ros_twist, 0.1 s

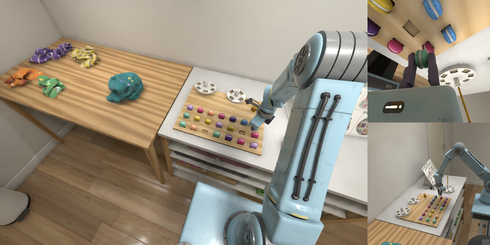R 528 22 86, 0 -1 -100, 89 -45 0, 24. Base. Camera 8 210 712, 54 20 -82, 34 -94 0

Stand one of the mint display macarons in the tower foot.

twist: {linear: {x: 0.011, y: -0.165, z: 0.042}, angular: {x: 0.03, y: 0.02, z: -1.47}}
gripper: {position: 0.018}
cmd_vel: {linear: {x: 0.000, y: 0.000}, angular: {z: 0.00}}
